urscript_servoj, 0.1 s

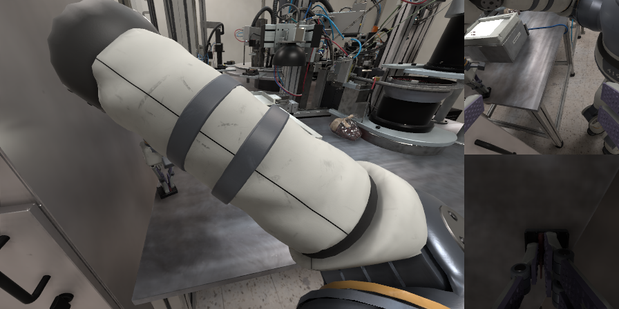R joints 144 -14 -39 81 46 -58 -18, 501 -317 34, 5 -2 -100, 38 92 0, 5. L joints 156 54 67 104 -9 -71 95, 316 80 299, -28 -81 -51, -85 45 -26, 120. Torso joints 389. Camera 107 -75 392, 47 -71 -52, -83 -55 0
servoj([2.5114, -0.2380, -0.6748, 1.4223, 0.8107, -1.0119, -0.3188]) # right
rq_move(243) # right
servoj([2.7161, 0.9492, 1.1668, 1.8191, -0.1510, -1.2433, 1.6562]) # left
rq_move(0) # left
set_torso([0.389])

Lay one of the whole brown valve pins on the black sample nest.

servoj([2.5102, -0.2375, -0.6744, 1.4227, 0.8111, -1.0101, -0.3194]) # right
rq_move(211) # right
servoj([2.7158, 0.9482, 1.1670, 1.8183, -0.1508, -1.2434, 1.6562]) # left
